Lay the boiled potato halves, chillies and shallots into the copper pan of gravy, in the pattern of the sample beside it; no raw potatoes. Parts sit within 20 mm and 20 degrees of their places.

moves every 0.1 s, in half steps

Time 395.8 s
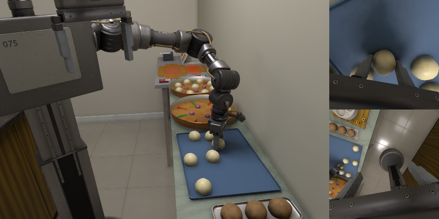C525 R467524362500600500419500441110e396448374 L549641453500600500450500413052e534540503

L500484500500500500497
L500466502
L499440518
L495426544
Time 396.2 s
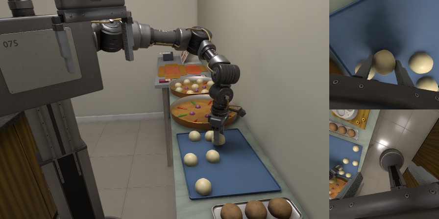C525 R467524361500600500419500441110e396448374 L549633455500600500450500413051e534537505

L493428584
L492442620
L491464646
L492482652
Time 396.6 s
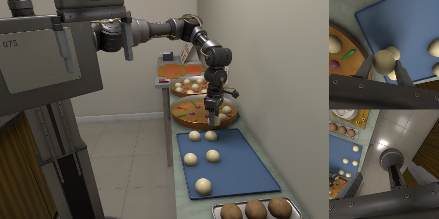C525 R467524362500600500419500441110e396448374 L547624478500600500450500413051e527525523

L490494652
L492498652e439440574
L490500652e440446564
L491506648e447456551
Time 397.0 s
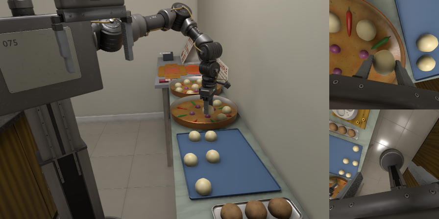C525 R467524362500600500419500441110e396447373 L546623502500600500450500413051e515514537

L490522650e458466537
L493538640
L495554612
L497562578
